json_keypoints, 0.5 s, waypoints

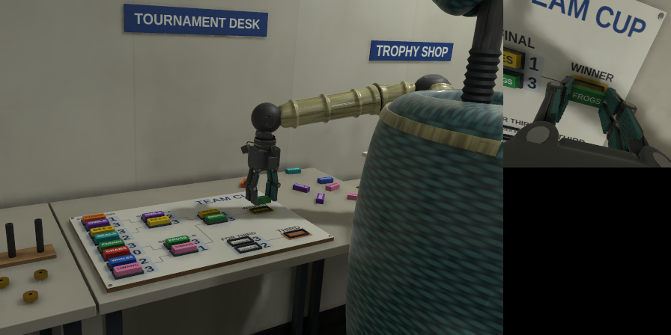R 708 -199 49, 0 0 -100, -19 -98 0, 55. Base. Camera -266 729 545, 71 -64 -29, -66 -75 5
{"arm": {"points": [707.7, -199.9, 169.4, 714.9, -162.6, 49.6, 700.6, -236.2, 49.3]}, "base": [0.0, 0.0, 0.000]}

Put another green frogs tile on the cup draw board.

{"arm": {"points": [706.4, -201.4, 145.4, 712.6, -169.4, 25.6, 700.3, -232.4, 25.3]}, "base": [-0.1, 0.0, 0.001]}
